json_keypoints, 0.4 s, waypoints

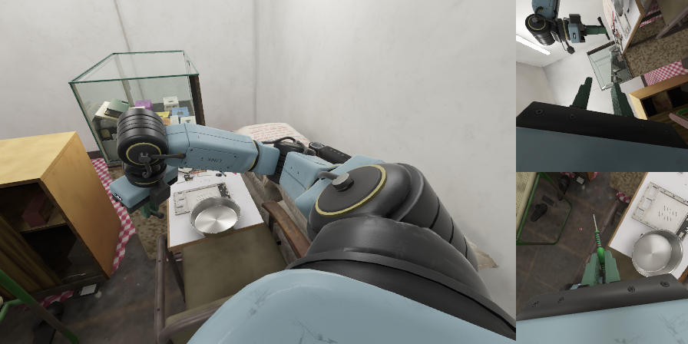R 431 -298 888, 36 -7 -93, -9 -100 4, 11. L 434 -9 952, 30 -95 -11, 52 26 -82, 35. Camera 59 -80 1235, 36 -74 -57, -90 -44 0
{"right": {"points": [388.2, -290.0, 999.7, 432.3, -282.3, 887.3, 429.4, -313.5, 888.4]}, "left": {"points": [398.4, 104.8, 965.4, 448.5, -2.0, 930.0, 420.0, -16.1, 975.0]}}

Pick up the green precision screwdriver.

{"right": {"points": [417.7, -204.0, 1013.4, 452.0, -191.4, 898.6, 454.5, -211.2, 898.9]}, "left": {"points": [418.0, 84.4, 938.6, 459.1, -26.2, 903.2, 444.1, -34.7, 955.6]}}
